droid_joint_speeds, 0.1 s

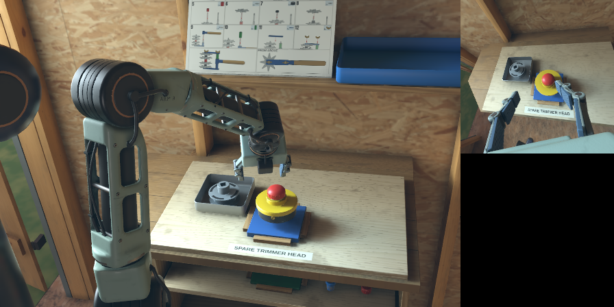R joints -35 11 -46 119 57 39 95, 548 42 237, 50 33 -80, 56 -83 0, 89. Torso joints 357. Camera -363 -487 940, 71 48 -52, 52 -85 -8

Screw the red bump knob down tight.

done
